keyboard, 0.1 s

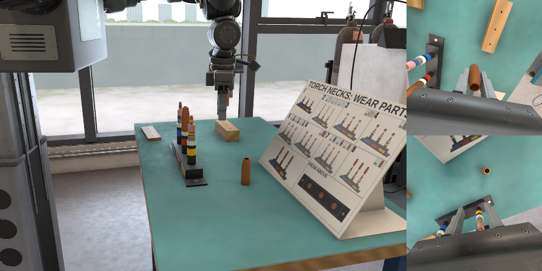R 53 227 895, 0 100 0, 1 0 -100, 46. L 79 223 1147, 1 100 0, 96 -1 28, 25. Base. Camera 414, 0 31 95, 100 -1 0

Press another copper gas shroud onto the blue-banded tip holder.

R> d14 f14 s12 L> a18 r11 s9 x11
